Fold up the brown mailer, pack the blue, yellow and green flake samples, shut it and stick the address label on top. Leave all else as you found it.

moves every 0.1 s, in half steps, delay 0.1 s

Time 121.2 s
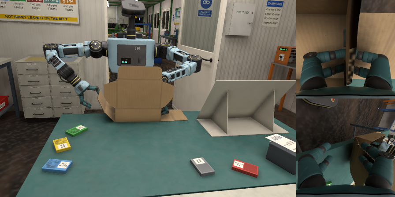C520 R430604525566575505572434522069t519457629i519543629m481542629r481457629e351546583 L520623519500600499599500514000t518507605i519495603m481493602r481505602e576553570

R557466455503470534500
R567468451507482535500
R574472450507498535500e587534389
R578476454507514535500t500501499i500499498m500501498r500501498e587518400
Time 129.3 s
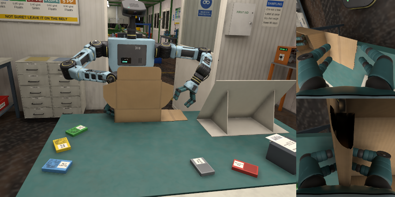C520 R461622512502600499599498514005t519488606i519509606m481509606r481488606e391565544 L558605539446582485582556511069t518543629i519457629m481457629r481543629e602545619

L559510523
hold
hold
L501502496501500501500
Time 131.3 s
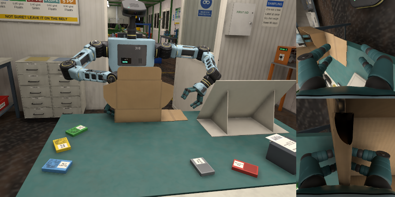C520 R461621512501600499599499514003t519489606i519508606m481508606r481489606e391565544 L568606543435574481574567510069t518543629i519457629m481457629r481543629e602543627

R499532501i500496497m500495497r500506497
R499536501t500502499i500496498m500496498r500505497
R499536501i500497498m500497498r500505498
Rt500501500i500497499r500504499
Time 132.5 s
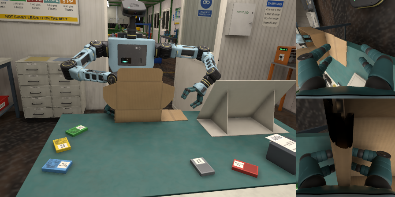C520 R461622512500600499599500514005t519488606i519509606m481509606r481489605e392565544 L567606544435574481574567509069t518543629i519457629m481457629r481543629e602543626

R499530501t500504498i500493496m500493496r500508496
R499518501t500509494i500487490m500487490r500515490
R499512504t500511491i500484485m500484485r500518485 L501510507499498507500
R499512507m500484485 L505532531496496521500
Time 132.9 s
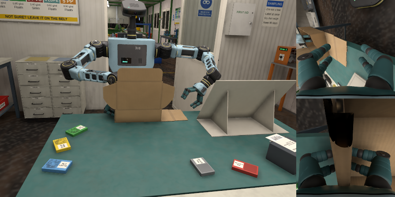C520 R461622512500600499599500514003t519489606i519508606m481508606r481489605e392565544 L568606544435574481573567509069t518543629i519457629m481457629r481543629e602543626

R497512511500498500500 L510554552491492534500
R496512516 L512572561490490541500
R497516517 L512588552488492540500
R496524513 L507602530491494534500
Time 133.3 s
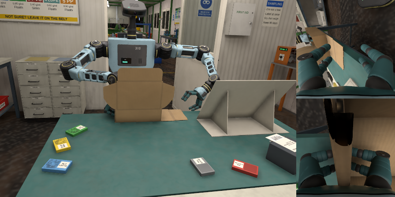C520 R461622512500600499599500514002t519489605i519508606m481508605r481490605e391565544 L568612549426563477563577509069t518543629i519457629m481457629r481543629e601543630

R496528507 L500608508494496525500
L492604494497498520500e492570443
L480592489497498514500e488576456
L459568484499498510500e487566473
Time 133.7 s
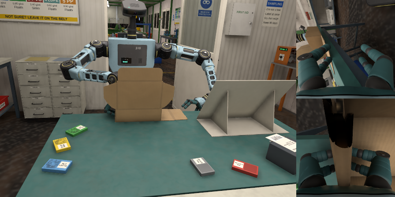C520 R461622513500600499599500514002t519489605i519508605m481508605r481490605e391566544 L569629552416548473548587507069t518543629i519457629m481457629r481543629e601550622

L442544481
L431520478
L432500477
L449472483500498497500
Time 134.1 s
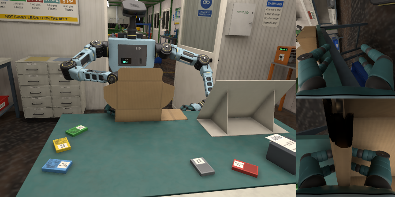C520 R461622513500600499599500514002t519489605i519508605m481508605r481490605e391566544 L561636549415545472545589507069t518543629i519457629m481457629r481543629e599559619

L470448487500498494500
L486424491500498489500
L490412493502500484500
L486402494502500479500
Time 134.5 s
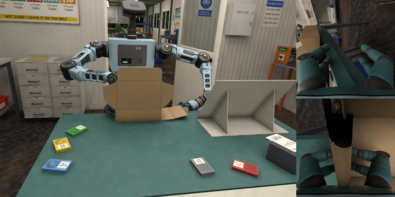C520 R461622513500600499599500514002t519489605i519508605m481508605r481490605e391566544 L556629547417548472548588507069t518543629i519457629m481457629r481543629e600555621

L479402496504502473500m500500499
L468402493506504469500
L456408490506510466500
L449416486506518463500
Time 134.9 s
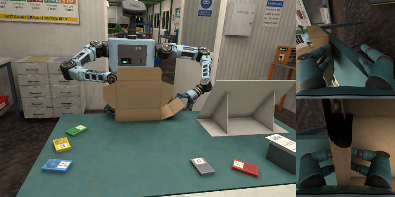C520 R461622513501600499599499514002t519489605i519508605m481508605r481490605e391566544 L553614547424560474560580509069t518543629i519457629m481458629r481543629e602546627

L446426480504526462500
L449438471504532462500
L455448463504538465500
L459456456507538468500m500498501
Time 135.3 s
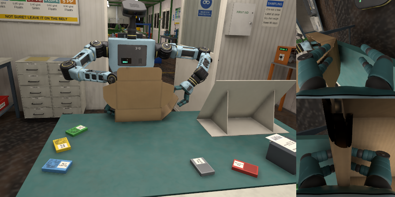C520 R461622513501600499599499514002t519489605i519508605m481508605r481490605e391566544 L547605545433572483573568503069t518543629i519457629m481458628r481543629e602545625

L461462449509536469500e482540385
L455466440514528469500
L448470433517516469500
L441474432517498469500
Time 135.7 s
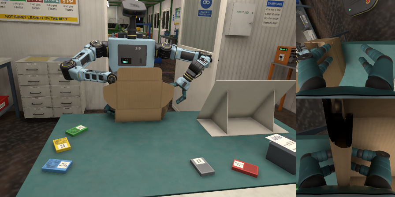C520 R461622513501600499599500514002t519489605i519508605m481508606r481490605e391566544 L541599538444583498583555491069t518543629i519457629m481458629r481543629e600551610

L437478436516484468500t500499499i500501499m500499499r500499499
L435486446509472466500t500496500i500506500m500505500r500494500
L437494459504468465500t500492499i500512499m500512499r500487499
L438502471499468462500t500485498i500523496m500522496r500476496
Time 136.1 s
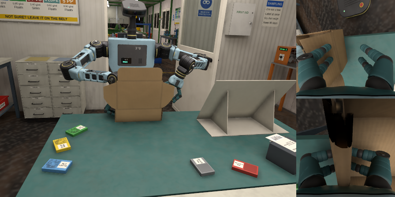C520 R461622513500600499599500514002t519489605i519508605m481508605r481490605e391566544 L532595527461592503592539500064t518540629i519460629m481461629r481540629e593554592

L442508481496472459500t500483496i500526493m500525493r500474493
L448518487497480458500t500479493i500531487m500529488r500469487
L453526490500488458500t500481491i500527484m500526485r500473484
L463530491502494462500t500488493i500516489m500516489r500484489
